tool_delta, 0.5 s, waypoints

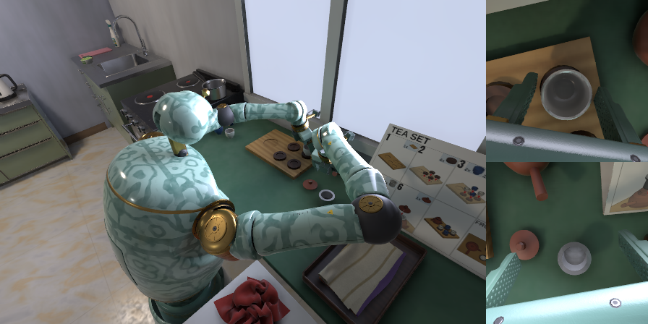R 243 612 629, 24 94 26, 73 0 -69, 110. L 217 676 879, 34 94 6, 22 -1 -98, 65. Base. Camera 1519, -8 64 77, 99 12 0

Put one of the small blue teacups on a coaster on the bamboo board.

R500500500500500500500 L504499469500500499500 B500500500
